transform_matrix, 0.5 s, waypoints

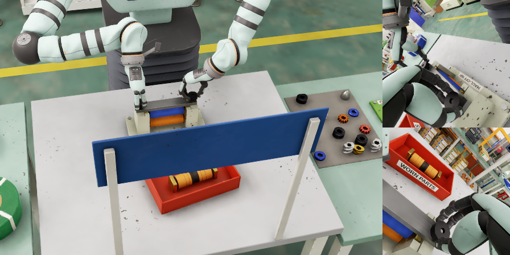R 442 -111 121, 0 1 -100, 100 -9 0, 18, tips 5 23 103, 23 52 105, 4 55 105. L 443 49 121, 0 0 -100, 18 98 0, 20, tips 17 -23 104, 19 -57 106, 2 -53 105. Base. Camera 1574 -274 1263, -65 19 -74, 22 97 5
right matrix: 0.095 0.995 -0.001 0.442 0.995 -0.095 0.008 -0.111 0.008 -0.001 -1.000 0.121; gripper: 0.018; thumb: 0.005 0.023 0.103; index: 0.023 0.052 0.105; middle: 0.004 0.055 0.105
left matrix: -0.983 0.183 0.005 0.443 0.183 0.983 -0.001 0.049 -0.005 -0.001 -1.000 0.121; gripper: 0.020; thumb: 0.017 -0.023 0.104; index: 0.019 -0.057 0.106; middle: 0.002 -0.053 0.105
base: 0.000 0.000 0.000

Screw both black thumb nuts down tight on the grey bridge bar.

right matrix: 0.105 0.994 -0.002 0.442 0.994 -0.105 0.006 -0.113 0.006 -0.003 -1.000 0.121; gripper: 0.005; thumb: 0.027 0.056 0.087; index: 0.017 0.032 0.095; middle: 0.004 0.041 0.100
left matrix: -0.896 0.445 0.001 0.440 0.445 0.896 0.001 0.049 0.000 0.001 -1.000 0.122; gripper: 0.004; thumb: 0.005 -0.053 0.089; index: 0.016 -0.030 0.094; middle: 0.004 -0.044 0.101
